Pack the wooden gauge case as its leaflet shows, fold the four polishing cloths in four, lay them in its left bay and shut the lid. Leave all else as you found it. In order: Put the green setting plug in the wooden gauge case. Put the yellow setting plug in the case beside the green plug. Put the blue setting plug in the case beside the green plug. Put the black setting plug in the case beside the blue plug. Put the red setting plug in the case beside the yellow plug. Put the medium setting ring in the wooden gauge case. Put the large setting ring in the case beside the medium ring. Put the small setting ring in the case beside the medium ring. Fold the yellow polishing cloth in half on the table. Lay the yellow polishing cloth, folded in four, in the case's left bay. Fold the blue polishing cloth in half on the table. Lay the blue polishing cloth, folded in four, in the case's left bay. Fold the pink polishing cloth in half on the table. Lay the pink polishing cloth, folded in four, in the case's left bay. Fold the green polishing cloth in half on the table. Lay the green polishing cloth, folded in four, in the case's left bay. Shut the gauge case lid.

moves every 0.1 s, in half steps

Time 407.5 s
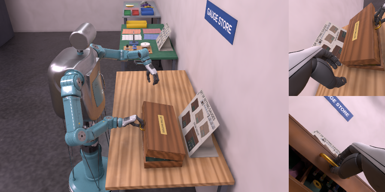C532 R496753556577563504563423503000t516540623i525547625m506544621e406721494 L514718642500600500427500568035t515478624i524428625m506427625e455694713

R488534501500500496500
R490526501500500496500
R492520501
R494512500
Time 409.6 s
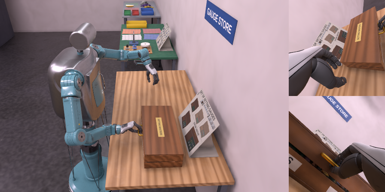C532 R493764556581559503559419502000t516540623i525546624m506544621e404725498 L514717642500600500427500568035t515478624i524428625m506427625e455694713

R500506500
R500506500
R500506500498500498500
R500508500t504524489i493486493
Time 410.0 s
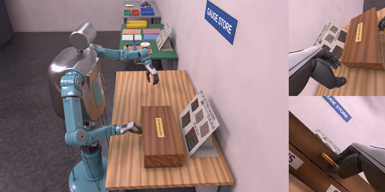C532 R493766556581558503558419503000t516540623i525546624m506544621e404726499 L514717642500600500427500568035t515478624i524428625m506427625e455694713

R500508500
R500506500
R500508500500498500500
R500510500
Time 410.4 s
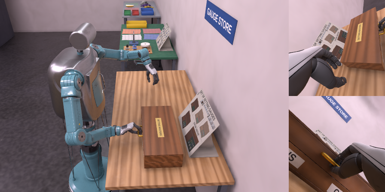C532 R493766556582557503557418503000t516542623i525547625m506544621e404726499 L514717642500600500427500568035t515478624i524428625m506427625e455694713

R498512500500500500500
R498514500
R502500500
Rt504522490
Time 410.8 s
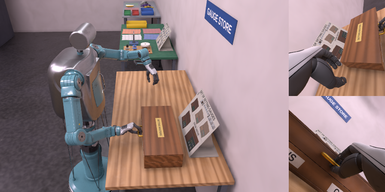C532 R493767556582558503558418503000t516542623i525547625m506544621e404726499 L514718642500600500427500568035t515478624i524428625m506427625e455694713

Ri493485492
R500500500
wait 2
R498498502t503516493i495489495m500497498
R496496502t501505499i498497499m500499500
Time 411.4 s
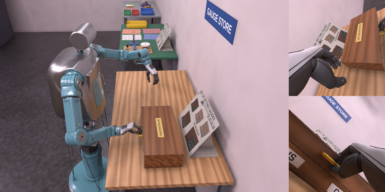C532 R493767556582557503557418503000t516542623i525547625m506545621e404726499 L514717642500600500427500568035t515478624i524428625m506427625e455694713

R496496500t500499500i500501500m500501500
R494496500t500499500i500501500
R494496500t500499499i501504501m500502500
R494496500t500499499i501504500m500503500
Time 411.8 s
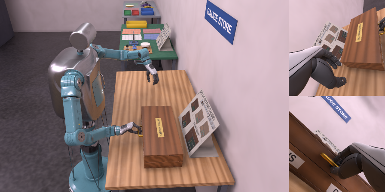C532 R492766556582557503557418503000t517539623i526550625m506546621e403726499 L514717642500600500427500568035t515478624i524428625m506427625e455694713

Rt499494500i501507500m500510502
R496498500t499487500i500513500m501514502
R496498500t498485501i500511500m500516503
R496498500t499492501i498509500
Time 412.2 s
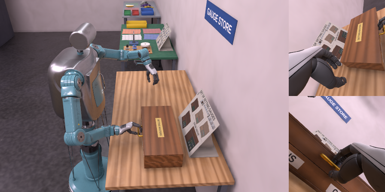C532 R491765556582557503557418503020t515526624i526561625m506560623e403726499 L514717642500600500427500568035t515478624i524428625m506427625e455694713

R498498498t500499501i500506500m500507502
R500498498t500503500i498503500m500505502
R500498500t500503500m501505502
hold
Rm501505501
